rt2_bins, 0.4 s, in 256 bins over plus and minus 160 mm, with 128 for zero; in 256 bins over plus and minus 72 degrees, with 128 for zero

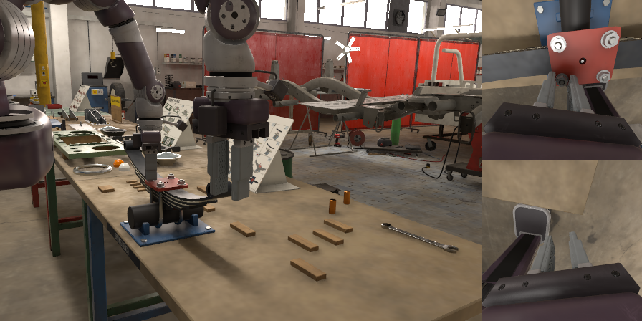R 343 -302 270, 1 1 -100, 35 -94 0, 28. L 438 289 150, 0 0 -100, -27 -96 0, 24. Base. Camera 60 -788 425, 51 83 -20, 85 -52 2

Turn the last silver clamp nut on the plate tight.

0 128 128 128 128 128 128 179 128 128 128 128 128 129 248 128 128 128
